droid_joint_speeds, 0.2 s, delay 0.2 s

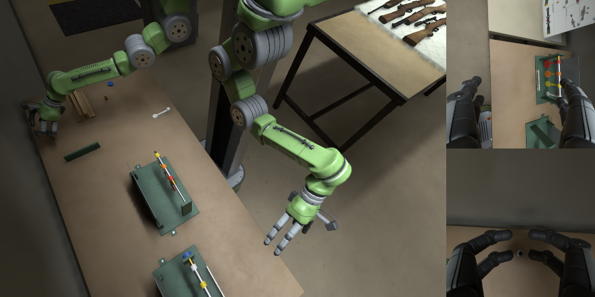R joints 15 2 42 39 23 -49 83, 679 -325 80, 67 -5 -74, -2 -100 6, 23, tips 19 -19 131, 18 19 130, -18 20 131, -18 -20 130. L joints 85 -38 79 76 65 -119 138, 218 588 261, 43 27 -86, 90 -13 41, 126, tips 18 74 147, 18 -74 147, -18 -74 147, -18 74 147. Torso joints 840. Base. Camera 507 512 948, -40 -33 -86, -77 62 12

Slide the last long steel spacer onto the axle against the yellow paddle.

[0.01, 0.02, -0.03, -0.01, 0.00, 0.04, 0.01, 0.82, 0.000, 0.000, 0.000, 0.000, 0.000, 0.000, 0.000, 0.000, 0.000, 0.000, 0.000, 0.000, 0.00, 0.00, 0.00, 0.00, 0.00, 0.00, 0.00, 0.00, 0.000, 0.000, 0.000, 0.000, 0.000, 0.000, 0.000, 0.000, 0.000, 0.000, 0.000, 0.000, 0.000, 0.000, 0.000, 0.00]
